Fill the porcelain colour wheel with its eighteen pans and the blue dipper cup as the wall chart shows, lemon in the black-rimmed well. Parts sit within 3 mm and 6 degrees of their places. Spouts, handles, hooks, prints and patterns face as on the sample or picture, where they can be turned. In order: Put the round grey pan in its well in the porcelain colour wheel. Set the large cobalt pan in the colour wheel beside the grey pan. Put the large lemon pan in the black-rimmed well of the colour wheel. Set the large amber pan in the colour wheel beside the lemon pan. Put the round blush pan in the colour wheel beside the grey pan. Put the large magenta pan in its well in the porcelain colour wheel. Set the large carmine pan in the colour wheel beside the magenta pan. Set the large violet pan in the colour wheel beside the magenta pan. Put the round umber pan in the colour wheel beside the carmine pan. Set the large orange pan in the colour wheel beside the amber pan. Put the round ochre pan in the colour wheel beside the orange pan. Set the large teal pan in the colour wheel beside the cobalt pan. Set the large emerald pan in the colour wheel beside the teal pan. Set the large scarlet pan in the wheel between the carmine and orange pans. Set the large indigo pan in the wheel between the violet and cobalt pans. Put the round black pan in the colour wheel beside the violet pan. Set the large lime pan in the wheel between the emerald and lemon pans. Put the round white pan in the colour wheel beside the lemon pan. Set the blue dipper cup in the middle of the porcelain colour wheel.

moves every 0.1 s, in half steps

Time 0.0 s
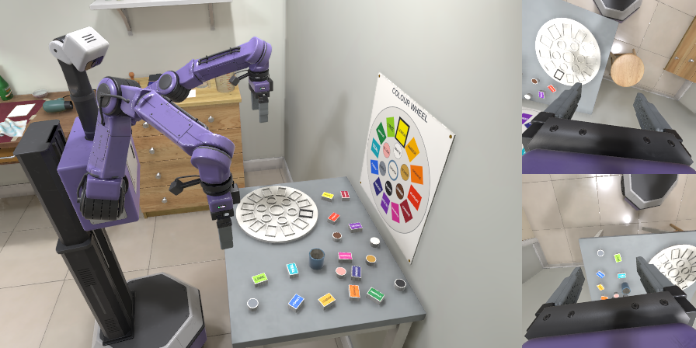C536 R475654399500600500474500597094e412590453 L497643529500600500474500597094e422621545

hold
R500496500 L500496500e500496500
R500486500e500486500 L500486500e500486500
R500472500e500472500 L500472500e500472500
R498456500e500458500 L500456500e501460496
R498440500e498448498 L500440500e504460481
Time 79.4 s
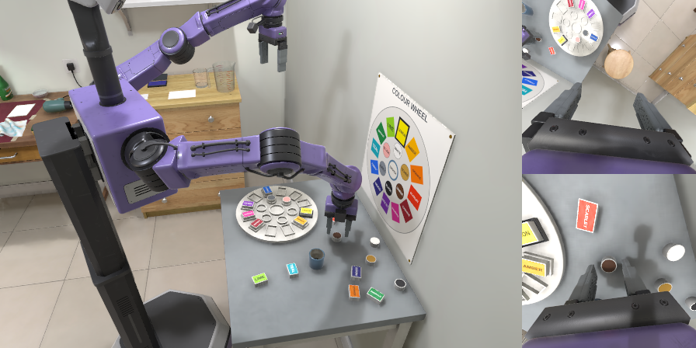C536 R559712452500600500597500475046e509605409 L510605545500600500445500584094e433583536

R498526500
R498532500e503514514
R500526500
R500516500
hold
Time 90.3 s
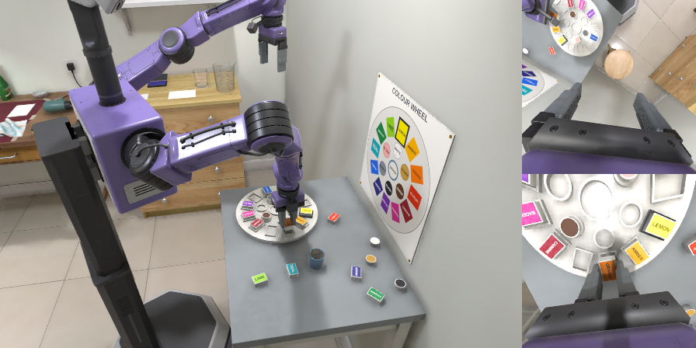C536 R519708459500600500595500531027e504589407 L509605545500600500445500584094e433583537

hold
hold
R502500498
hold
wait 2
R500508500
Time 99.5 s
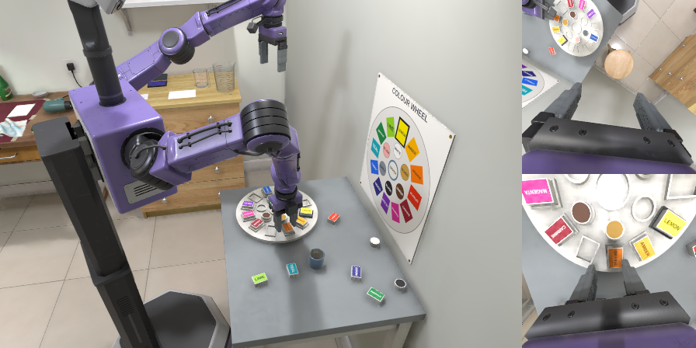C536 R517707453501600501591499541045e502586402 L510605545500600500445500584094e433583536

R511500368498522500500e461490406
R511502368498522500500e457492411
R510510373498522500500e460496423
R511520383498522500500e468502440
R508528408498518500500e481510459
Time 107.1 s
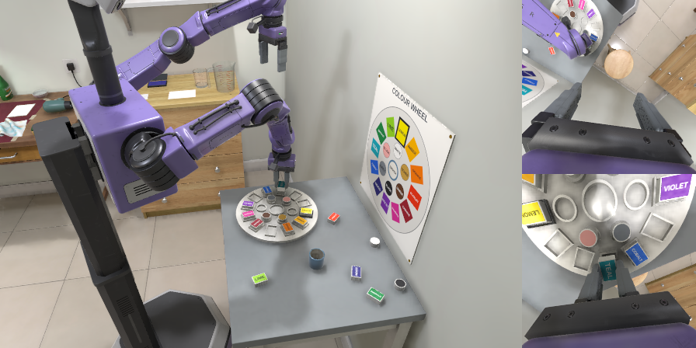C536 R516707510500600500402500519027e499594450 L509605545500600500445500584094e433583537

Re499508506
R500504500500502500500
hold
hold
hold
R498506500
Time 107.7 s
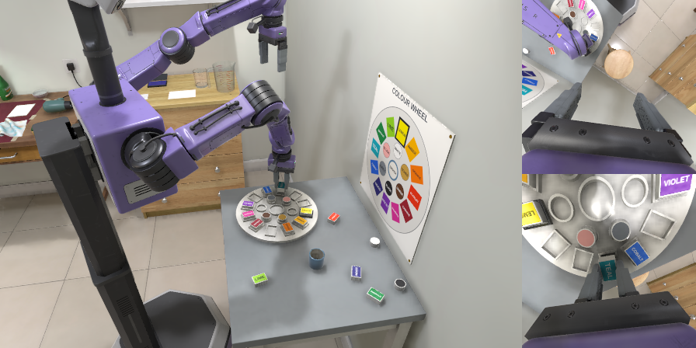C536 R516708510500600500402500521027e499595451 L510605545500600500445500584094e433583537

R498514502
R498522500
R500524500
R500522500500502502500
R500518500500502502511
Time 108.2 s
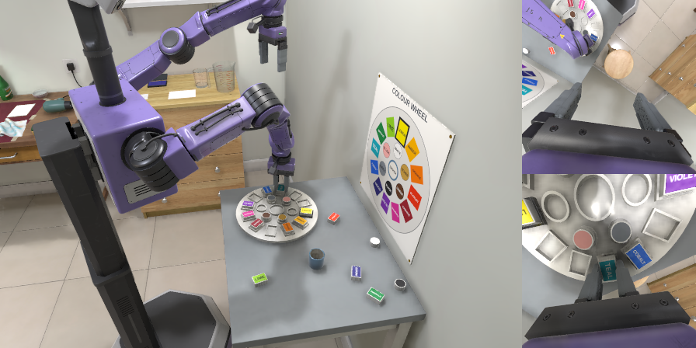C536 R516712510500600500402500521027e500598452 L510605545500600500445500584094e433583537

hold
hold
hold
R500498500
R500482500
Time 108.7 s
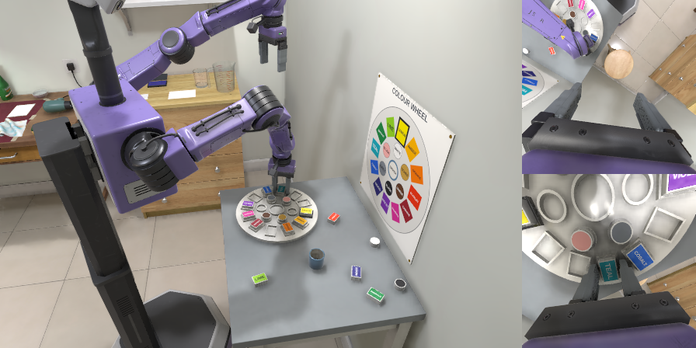C536 R516713510499600500402499522038e500599452 L509605545500600500445500584094e433583537

R500462500
R502440498500498498500
R506430488500496498507
R521444456500488500500
R540466423500480500500e514464433
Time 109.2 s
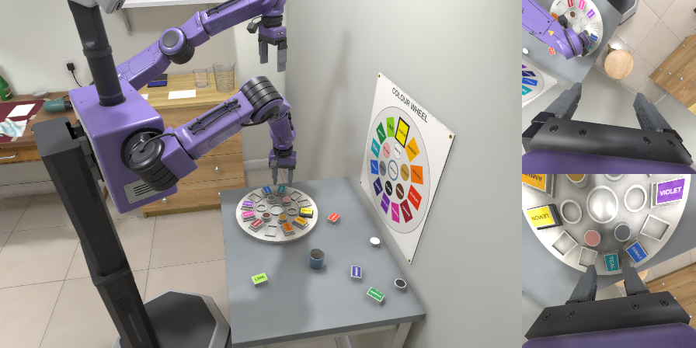C536 R518702507500600500402500518045e499592448 L509605546500600500445500584094e433583537

R556486391500472500500e522474415
R567496376500468500500e522482407
R569498370500466500500
R569500368500468500500
R567500368498468500500
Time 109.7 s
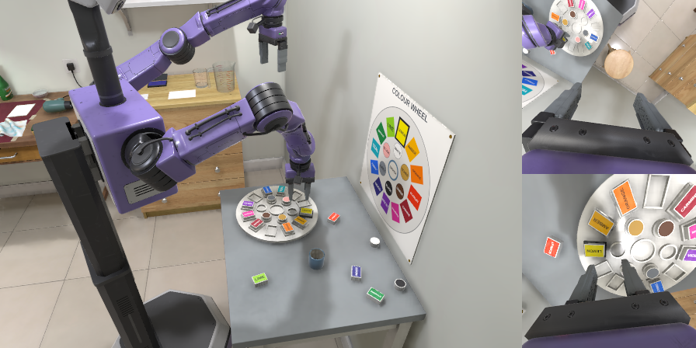C536 R531701482500600501400500496045e504588429 L510605545500600500445500584094e433583536

R567500368498468500500
R567500368498466500500
R567500370500466500500
R567502370500466500500
R567500370500466500500
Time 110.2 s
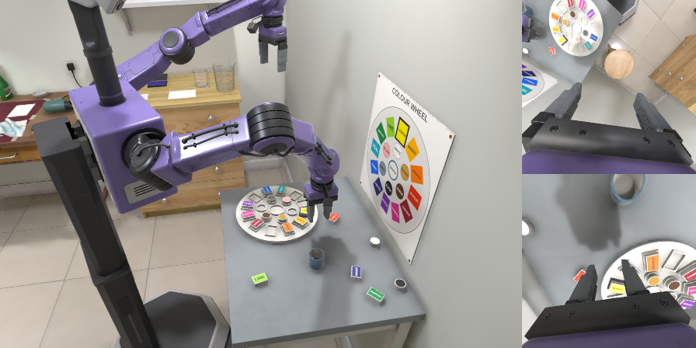C536 R545701456500600501404500473045e505590408 L510605545500600500445500584094e433583536

R569500368498466498500e492518426
R569500368498466498500e489518433
R569500370498468498500
R567500370498468500500
R567500370500468500500
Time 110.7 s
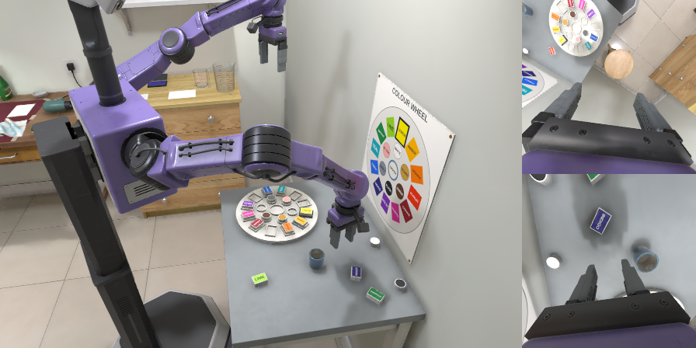C536 R559701429500600500412500452045e503595394 L509605545500600500445500584094e433583536

R567500368500466500500
R567502368500466500500
R567504370498466498500
R560524384498466498500
R551546400498468498500
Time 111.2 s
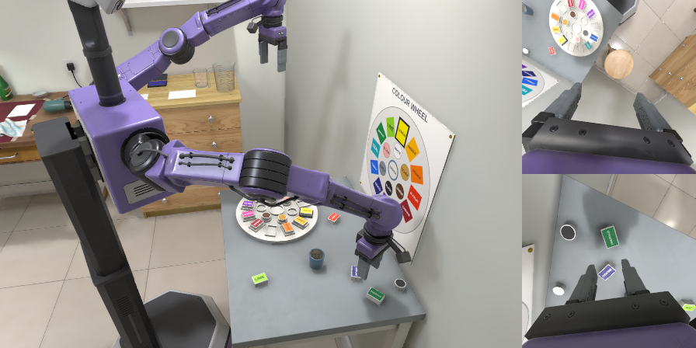C536 R572703404500600500426500433045e502603386 L509605545500600500445500584094e433583536

R537560428500472500500
R524560454500480498500
R513542477
hold
hold
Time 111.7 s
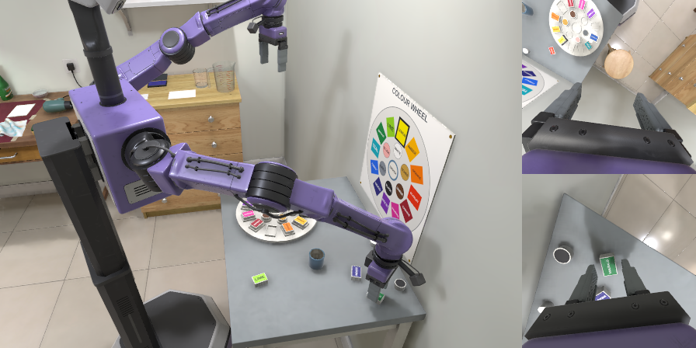C536 R576712395500600500434500425045e505613389 L510605545500600500445500584094e433583536

hold
R500498502500500500500
hold
R500500500
hold
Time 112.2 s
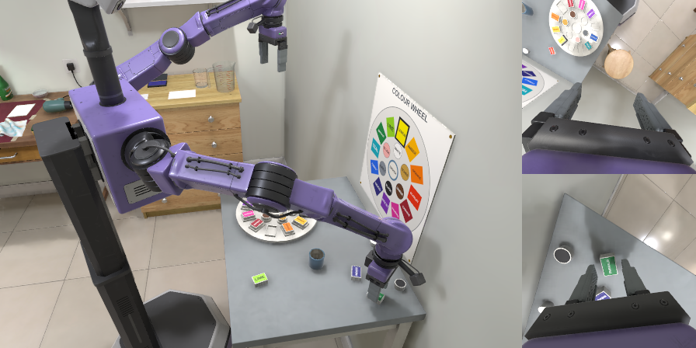C536 R576712396500600500434500425045e505613389 L510605545500600500445500584094e433583536

R498508500
R500520502
R500528502
R500528502
R500520500
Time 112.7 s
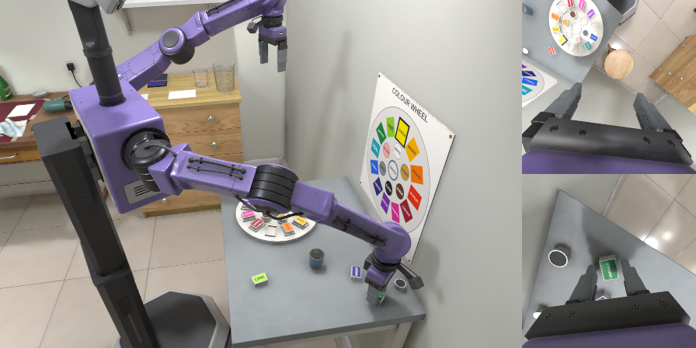C536 R576716396500600500434500425045e505616390 L510605545500600500445500584094e433583536

hold
hold
hold
R500500500500500500479
hold
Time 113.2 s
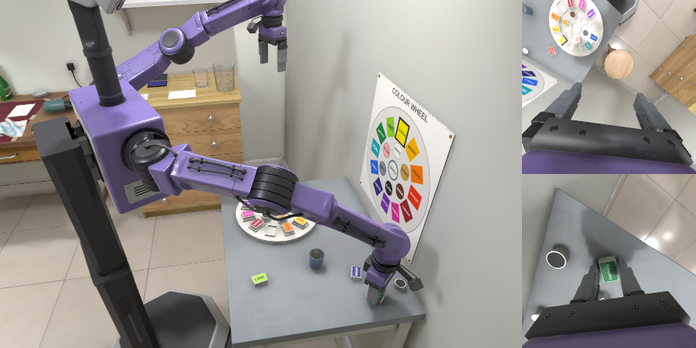C536 R576717396500600500434500425027e506616391 L509605545500600500445500584094e433583536

hold
hold
R498490502
R498474502500498500497
R493452516500492500500
R482436539500478500500
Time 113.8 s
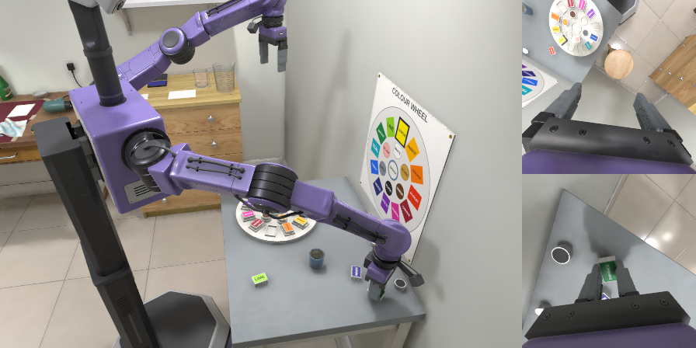C536 R576713397500600500436500424027e505614389 L510605545500600500445500584094e433583536

R470436568500466500500e487436487
R457450594500456500500
R450470607500454502500
R447486619500452502500
R445494621500452502500
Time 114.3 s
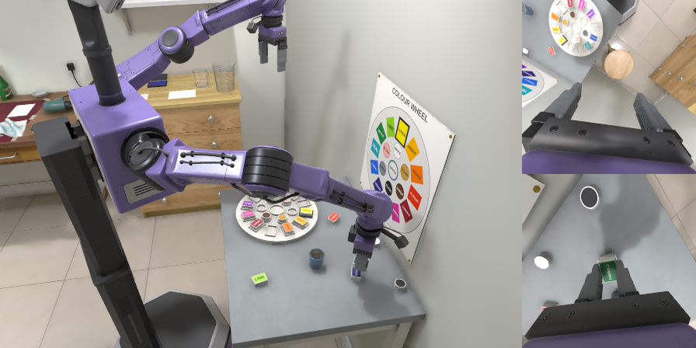C536 R567705416500600500461500408027e503603389 L509605545500600500445500584094e432583537

R444498623500450500500
R444498625500450500500
R444500625500450500500
R444500625500450500500
R444500625500450500500
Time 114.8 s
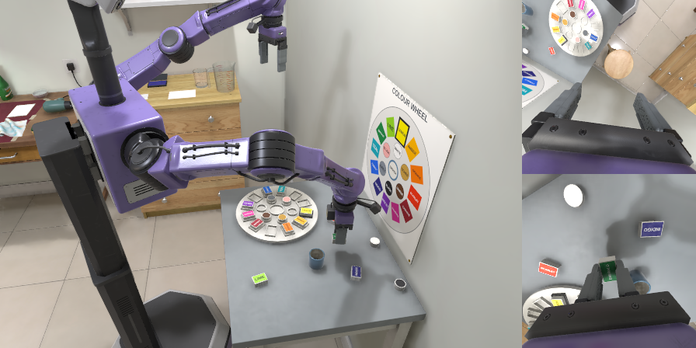C536 R556705441500600499495499400027e505599397 L509605545500600500445500584094e432583537

R444500623500450500500
R444500623502452502500e512490571
R444500623502452502500
R444498625502452502500
R444498625500450500500
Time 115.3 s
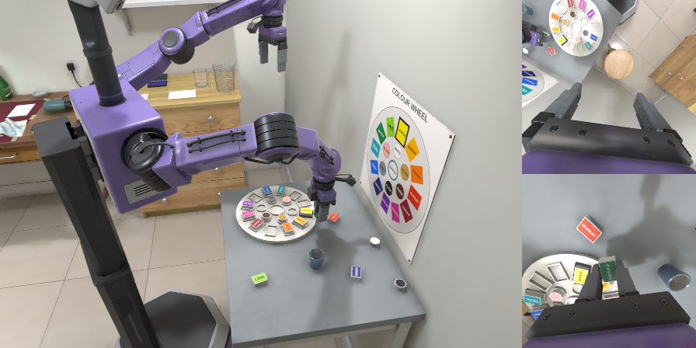C536 R545705466500600500529500404027e508597411 L509605545500600500445500584094e433583537

R444498625500450500500
R444500623500450500500
R444500623502450500500
R445502621502452500500
R447506619502452500500
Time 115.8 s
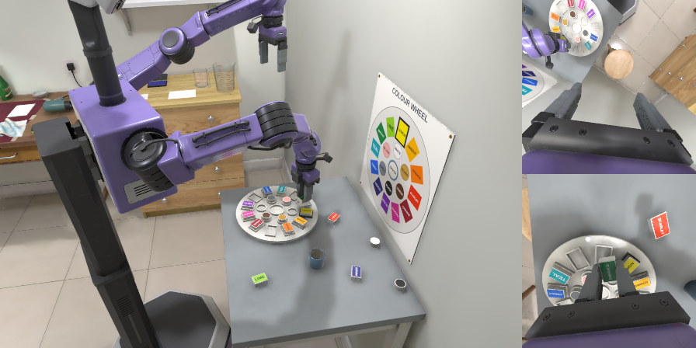C536 R534705491500600500560500420027e508599428 L509605545500600500445500584094e433583536

R455512602500458500500
R465520573500468500500
R479520544500480500500
R490512521502490500500
hold
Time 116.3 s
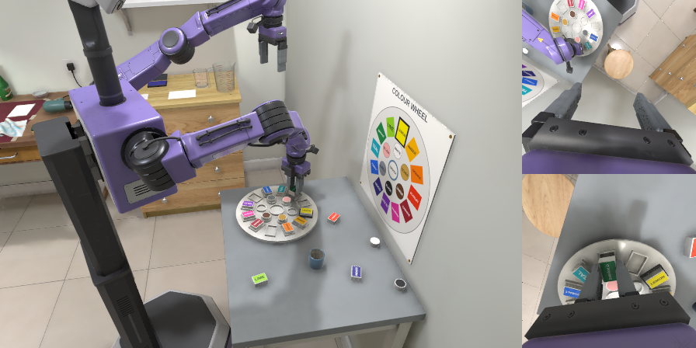C536 R528708504500600500574500433027e506603440 L510605545500600500445500584094e433583536

hold
hold
hold
R500508500
R500516500
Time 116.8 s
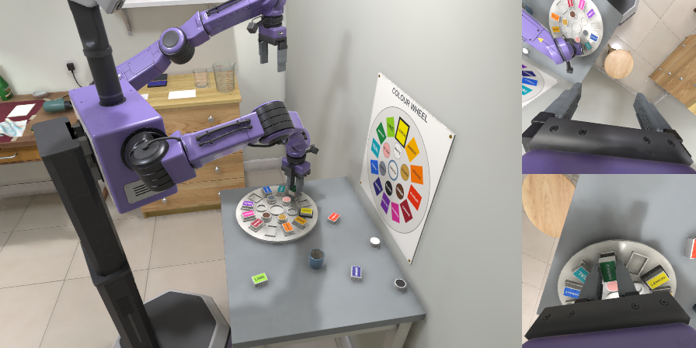C536 R528708504500600500574500433027e506603440 L509605545500600500445500584094e433583536

R500524500
R500526500
R500522500
R500518500500500500511
hold
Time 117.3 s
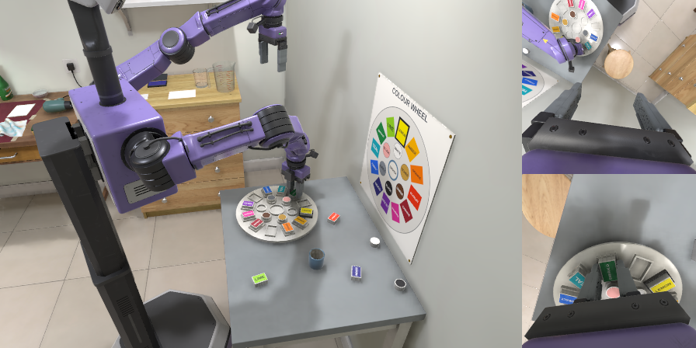C536 R528713504500600500574500433038e506606441 L509605545500600500445500584094e433583536

hold
hold
R500498500
R500484500e497484503
R505468495
R527460475500498500500
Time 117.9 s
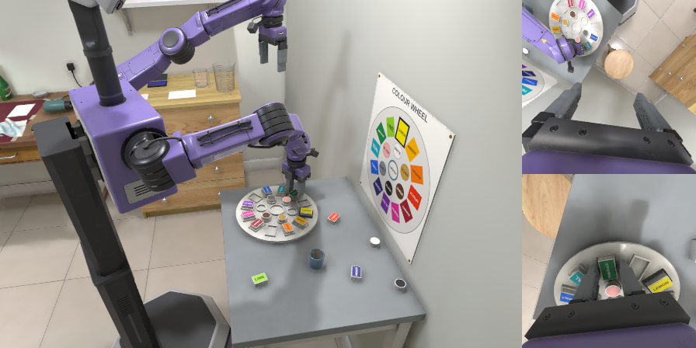C536 R529710504500600500574500433038e506605441 L510605545500600500445500584094e433583536

R551466452500498500506
R576478428500498500500
R589490414500496500500
R598496408
R598500408500496500500
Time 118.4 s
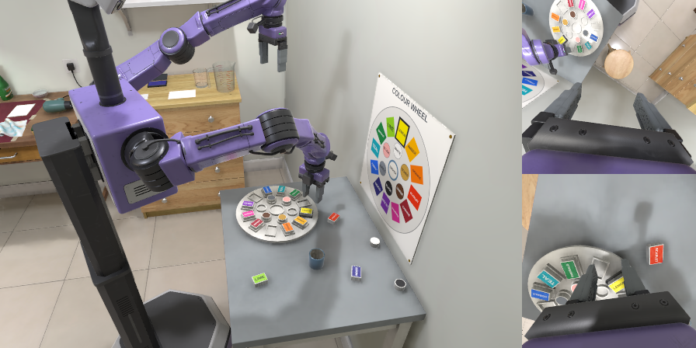C536 R545707489500600500576500435044e509604431 L510605545500600500445500584094e433583537

R595508411500496500500
R588518417
R569528433
R547530455498498500500
R525522476
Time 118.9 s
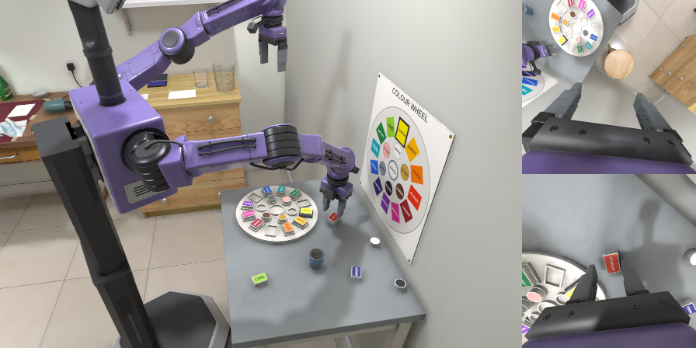C536 R560711475500600500577501436044e510610424 L510605545500600500445500584094e433583537

hold
hold
hold
hold
hold
R500514500
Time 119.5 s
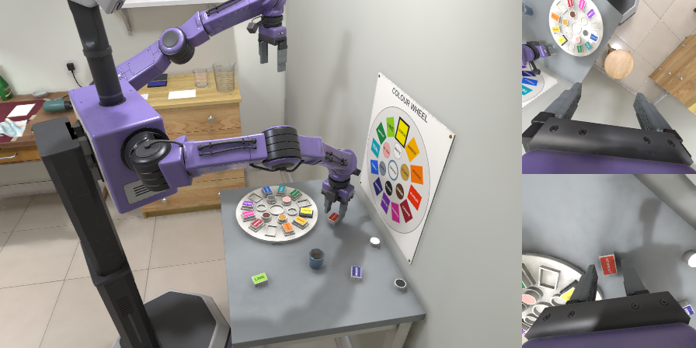C536 R560712474500600500577500436044e511612424 L509605545500600500445500584094e433583536

R498526500
R498532500
R500526500
R500516500
hold
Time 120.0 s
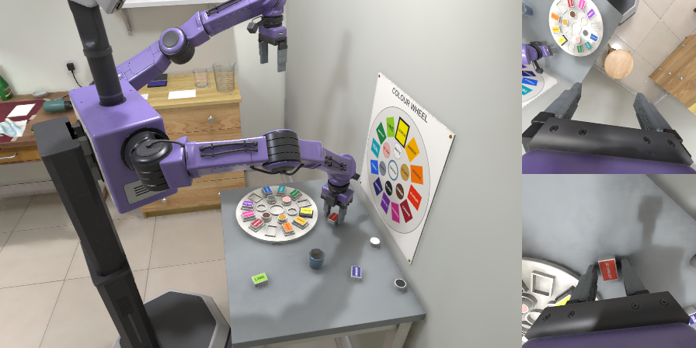C536 R560717474500600500577500436044e511615425 L510605545500600500445500584094e433583536

hold
R500500500502500500480
hold
hold
hold
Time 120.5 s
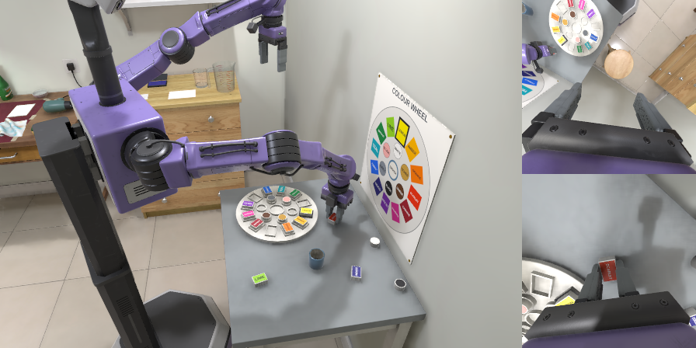C536 R560717474500600500577500436027e511615425 L509605545500600500445500584094e433583536

R498496500
R498482500500500500497
R491462498500498498500
R469440491500490500500
R436430481498482500500e491420451
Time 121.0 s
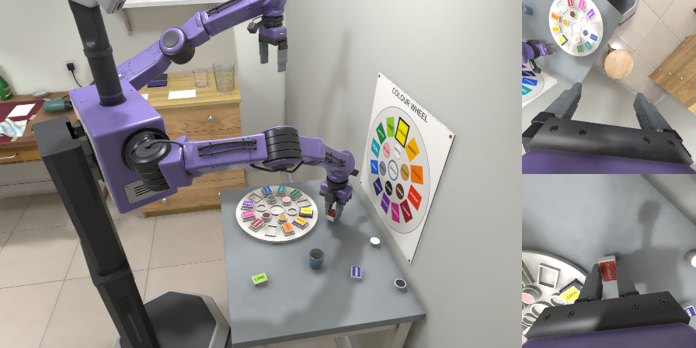C536 R558711473500600501579500438027e511611423 L510605545500600500445500584094e433583536

R404442472498474500500e486416438
R380462468498470500500e481424435
R364482461498468502500e479438433
R360494460500466502500
R355498459500466502500
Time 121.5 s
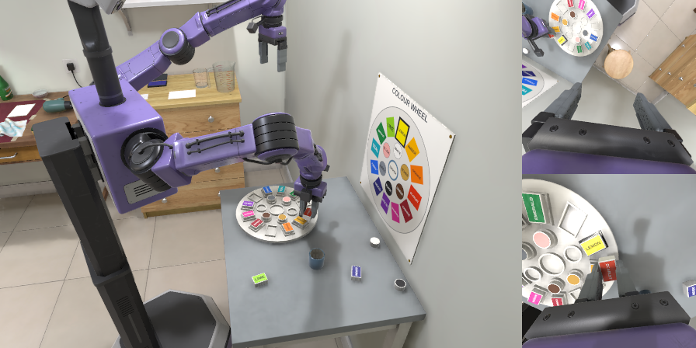C536 R534704466501600500590499456027e507596410 L509605545500600500445500584094e433584536

R355502459500466502500
R358504460498468502500
R367508462498468502500
R395516472498474502500
R428522479500482502500
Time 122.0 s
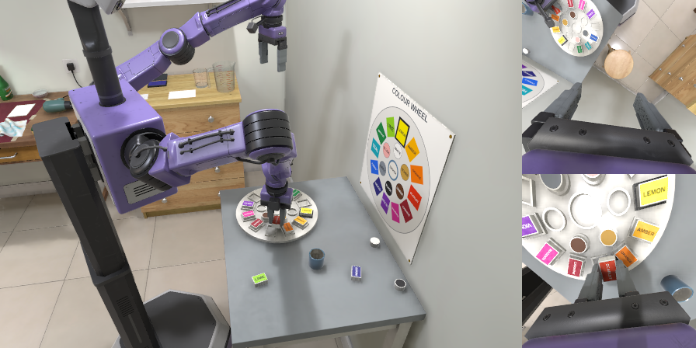C536 R509706459500600500597500476027e503590402 L509605545500600500445500584094e433584536

R463518490500490500500
hold
R496504499
hold
hold
hold
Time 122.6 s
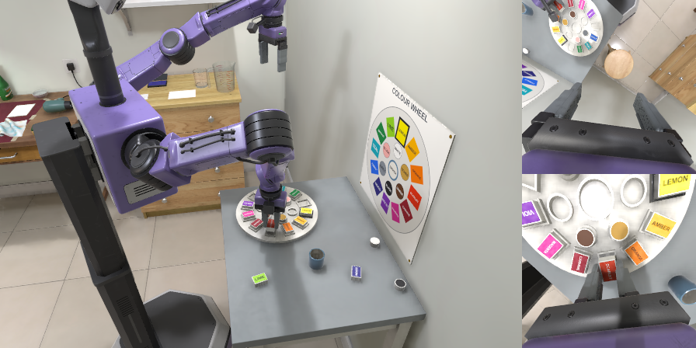C536 R505708458500600500598500479027e504591402 L509605545500600500445500584094e433584536

R500506500
R498514500
R498522502
R498526500
R500522502
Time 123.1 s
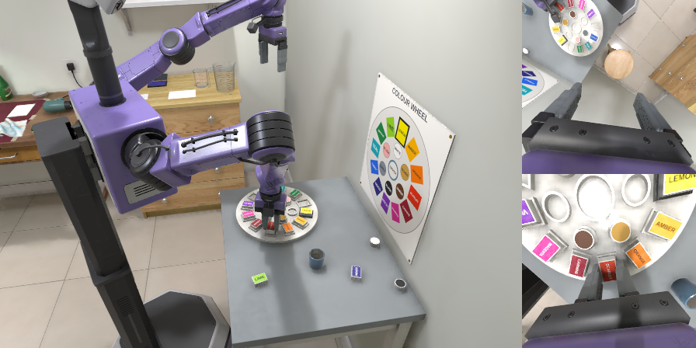C536 R505711459500600500598500479027e505592404 L509605545500600500445500584094e433584536

R500518500500500500511
R500510500
hold
hold
R500498500
R500482500
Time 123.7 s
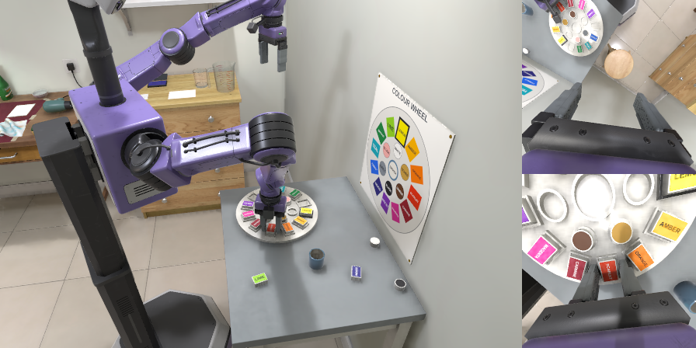C536 R505713459500600500598500479038e505594405 L509605545500600500445500584094e433584536

R500464500e487474489
R502442498
R507432494500500500506
R532444477
R560464456
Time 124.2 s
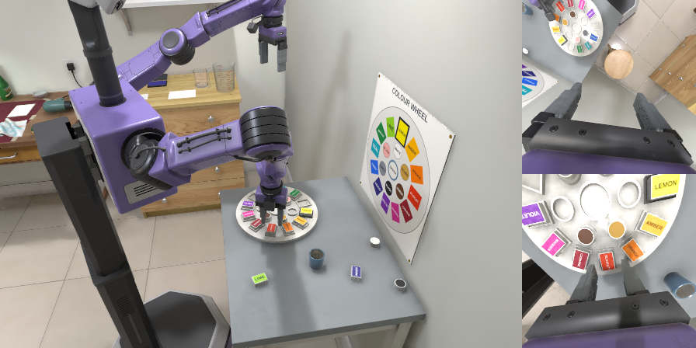C536 R507703458501600500598500479044e501588399 L509605545500600500445500584094e433584536

R588484437
R605494427
R613500421
R615500419
R615500419498502500500
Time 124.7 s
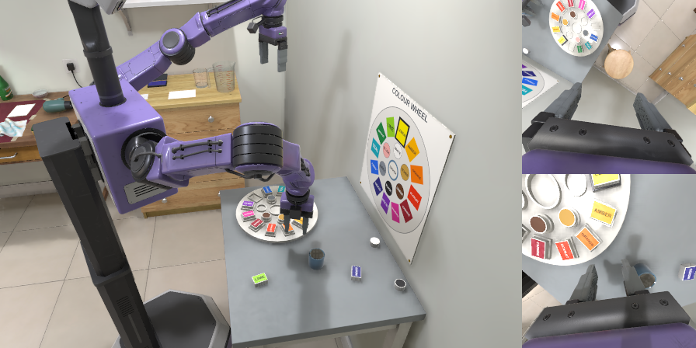C536 R527701444500600500598500479044e498590387 L510605545500600500445500584094e433584536

R615500419
R615500419
R615500419
R615500419
R612504422500500498500
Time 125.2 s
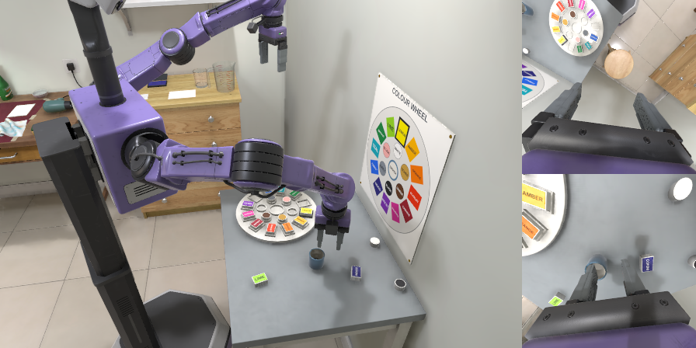C536 R550701427499600500598501478044e498597384 L510605545500600500445500584094e433584536

R599526429
R583548440
R560560458
R539558473
R522540487
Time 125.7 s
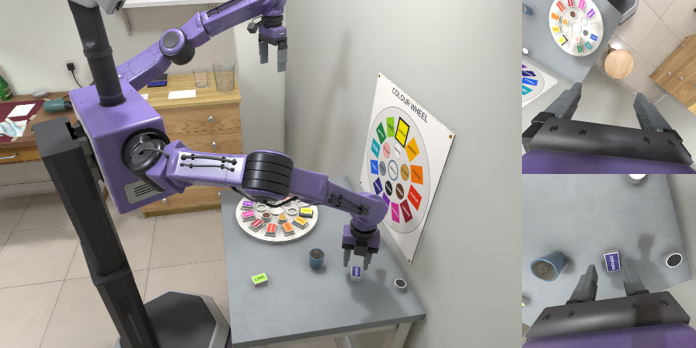C536 R566709416499600500598501478044e503606388 L510605545500600500445500584094e433584536

hold
hold
hold
hold
hold
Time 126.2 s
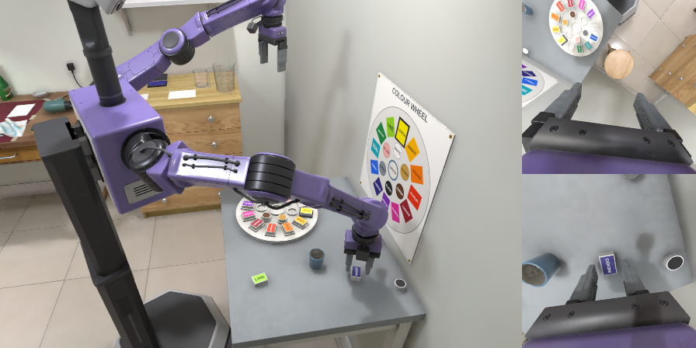C536 R567712415500600500598500478044e504608389 L509605545500600500445500584094e433584536

R498514500500502500500
R498526500
R498530500
R498524500
R500514502
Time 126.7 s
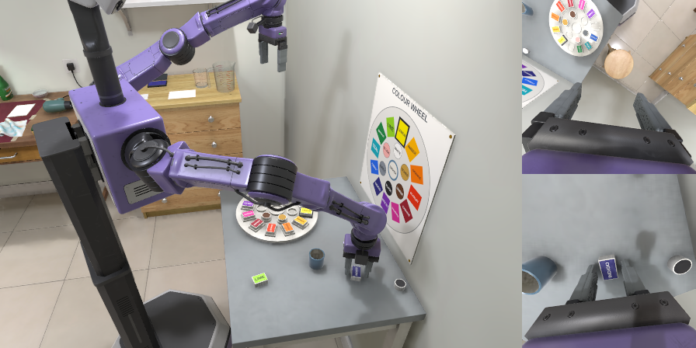C536 R567716415500600500597500477044e505610390 L510605545500600500445500584094e433584536

hold
R500502502
R498500500500500500480
hold
hold
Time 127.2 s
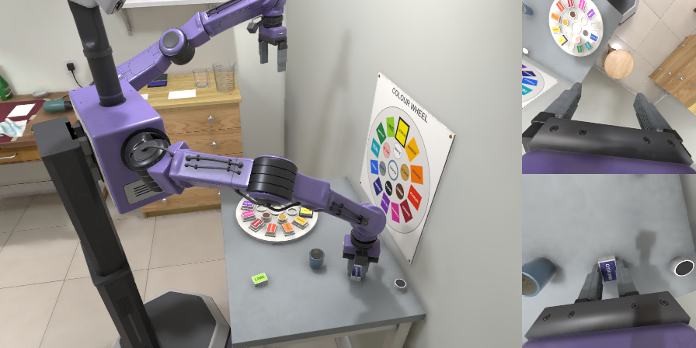C536 R567717415500600500597500477027e505610391 L510605545500600500445500584094e433584536

hold
R500496500
R500482500500500500497
R500462500e494476493
R500440500
R498426500
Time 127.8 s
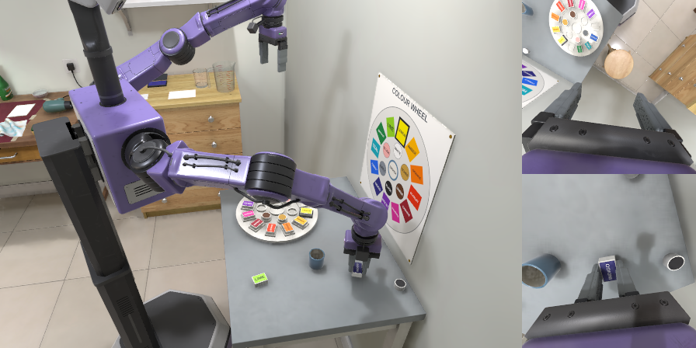C536 R567711415500600500597500477027e504607390 L510605545500600500445500584094e433584536

R495420505500498500500
R487424513500494500500
R464446539500486500500
R440470569500476502500
R418488592500468502500
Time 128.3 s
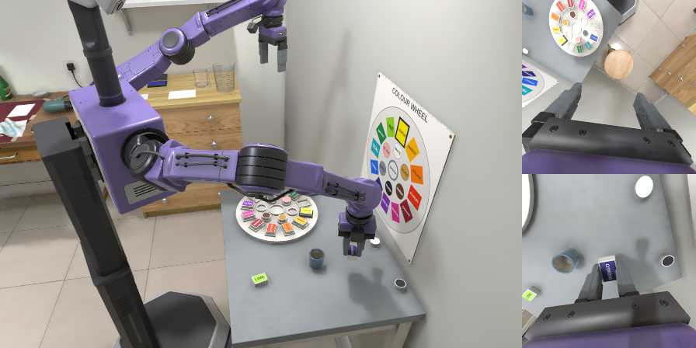C536 R561699422500600500599500486027e500599385 L509605545500600500445500584094e433584536

R411496604498464500500e498466519
R407498607500464500500e502466526
R405500607500464500500
R403500608500464502500
R403500608500464502500
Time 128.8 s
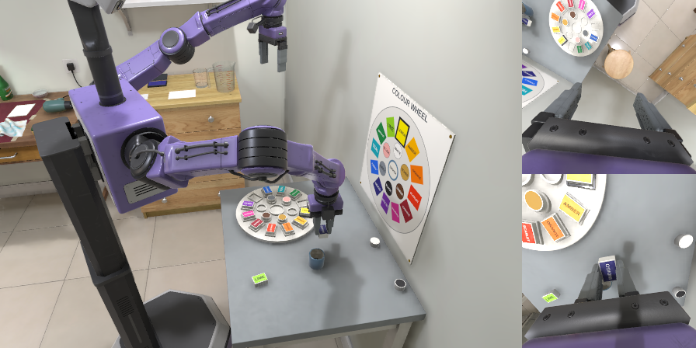C536 R542699443501600499599500511027e501593391 L509605545500600500445500584094e433583537

R405500607500464502500
R405498607502464502500
R405498607502464500500
R403500608502464500500
R405500607500464500500
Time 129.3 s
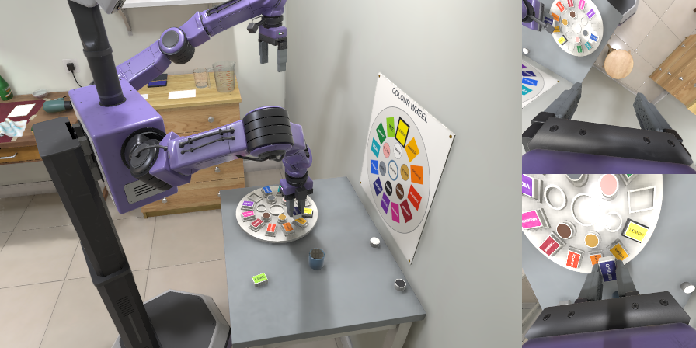C536 R523699465501600500593499536027e503589403 L509605545500600500445500584094e433583537

R405500607500464502500e508488592
R405500607500464502500
R405500607502464502500
R405500607502462500500
R407502607502462500500
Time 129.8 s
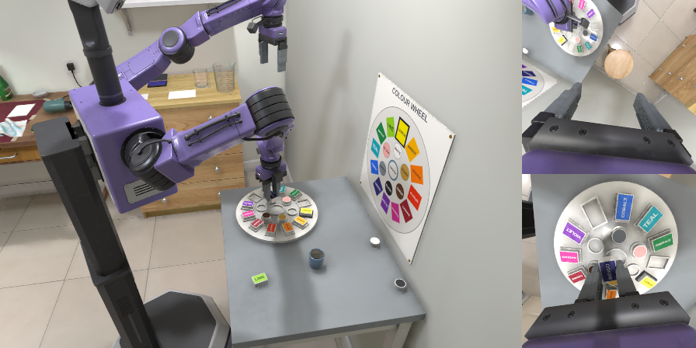C536 R504699487501600500581500558027e504588422 L509605545500600500445500584094e433583537

R414518599500464500500
R423538587500466502500
R445550564500472502500
R464550541502480502500
R484534520
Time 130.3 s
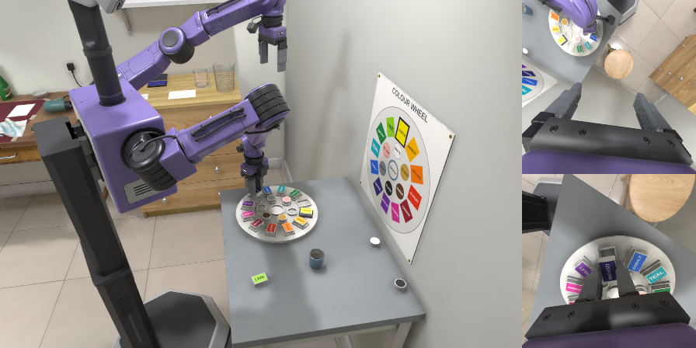C536 R491707501500600499568501574027e503593441 L509605546500600500445500584094e433583537

hold
hold
hold
R500500500
hold
